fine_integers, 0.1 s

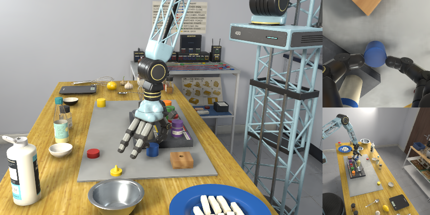R 712 138 951, 0 0 -100, 95 32 0, 37, tips 0 -34 158, 30 121 161, 0 27 161, -30 123 159. Base. Camera 1219 1116 1455, -46 -83 -31, -88 48 2
71179,13788,95068,-18303,-25470,8,3718,0,-3355,15825,3034,12060,16070,0,2693,16054,-3034,12273,15850,0,0,0

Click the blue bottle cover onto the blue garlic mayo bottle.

71192,13804,95349,-18303,-25469,9,2238,0,-2799,15621,3034,11260,16770,0,1893,15754,-3034,11473,16450,12,-1,0
